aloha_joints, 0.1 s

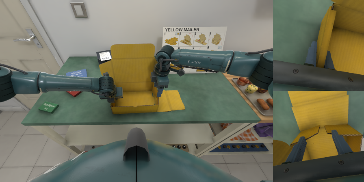R joints 86 27 -99 84 -95 77 -37, 513 -113 84, 5 0 -100, -99 -9 -5, 60. L joints 80 32 -108 99 -129 64 -95, 508 126 19, 42 3 -91, 6 -100 0, 10. Torso joints 457. Base. Head 0 48. Camera 101 0 524, 67 0 -74, 0 -100 0
[1.395, 0.560, -1.886, 1.734, -2.257, 1.121, -1.651, 0.09, 1.497, 0.471, -1.727, 1.473, -1.656, 1.350, -0.643, 0.55, 0.457, 0.000, 0.000, 0.000, 0.000, 0.837]

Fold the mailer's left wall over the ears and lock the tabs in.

[1.355, 0.543, -1.908, 1.691, -2.316, 1.080, -1.630, 0.08, 1.466, 0.450, -1.739, 1.431, -1.635, 1.350, -0.672, 0.60, 0.455, 0.000, 0.000, 0.000, -0.001, 0.835]
